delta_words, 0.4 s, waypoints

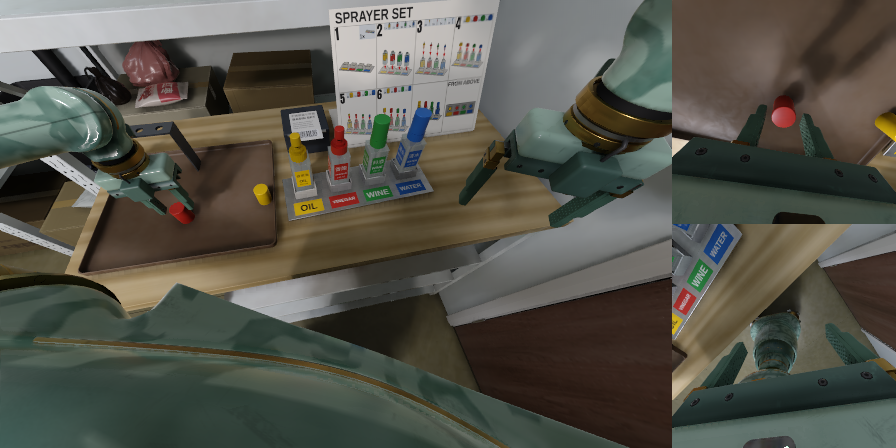R 244 256 177, 0 100 -1, 95 0 -31, 110. L -353 404 280, 1 100 0, 97 -1 23, 47. Base. Head 18 60. Camera 457, 0 87 50, 100 0 0

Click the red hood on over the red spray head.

R right 0 L down 21 tipaway 0 B500500500
